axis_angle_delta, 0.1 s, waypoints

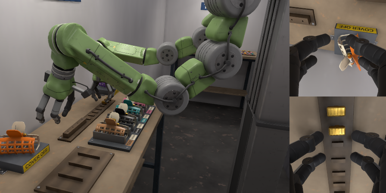R 601 -124 901, 0 0 -100, -100 1 0, 38, tips 18 -27 146, 18 27 147, -18 27 147, -18 -27 146. L 547 332 1019, 35 -16 -92, 0 98 -17, 20, tips 19 18 147, 18 -18 147, -18 -40 147, -18 41 147. Base. Camera 127 899 1333, 23 -91 -35, -96 -26 4

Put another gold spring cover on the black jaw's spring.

right position: 0.1 0.1 -1.5; rotation: 0.30 -0.03 0.95 0.4; gripper: 3.8; thumb: 0.0 0.1 0.0; index: 0.0 0.0 0.0; middle: 0.0 0.1 0.0; ring: 0.0 -0.1 0.0
left position: 0.0 0.1 -0.1; gripper: 2.0; thumb: -0.1 -0.1 0.0; index: 0.0 0.0 0.0; middle: 0.0 0.1 0.0; ring: 0.0 0.0 0.0
base: 0.0 0.0 0.0
